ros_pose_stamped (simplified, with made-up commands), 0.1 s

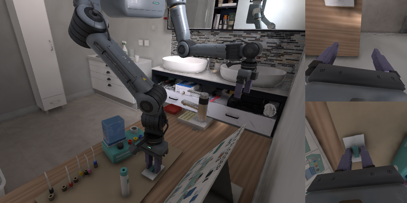R 460 -274 832, 0 -1 -100, -98 -22 0, 28. L 518 266 1013, 0 0 -100, 0 100 0, 94. Base. Camera 823 -595 1320, -69 60 -41, 65 76 0
right_pose: {position: {x: 0.4601, y: -0.2742, z: 0.8319}, orientation: {x: 0.781, y: -0.625, z: 0.003, w: 0.002}}
right_gripper: {position: 0.0280}
left_pose: {position: {x: 0.5176, y: 0.2657, z: 1.0132}, orientation: {x: 0.000, y: 1.000, z: 0.000, w: 0.000}}
left_gripper: {position: 0.0940}
base: {forward: 0.0000, left: 0.0000, turn_left: 0.000}

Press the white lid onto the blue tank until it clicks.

right_pose: {position: {x: 0.4599, y: -0.2745, z: 0.8310}, orientation: {x: 0.781, y: -0.625, z: 0.003, w: 0.001}}
right_gripper: {position: 0.0027}
left_pose: {position: {x: 0.5177, y: 0.2657, z: 1.0132}, orientation: {x: 0.000, y: 1.000, z: 0.000, w: 0.000}}
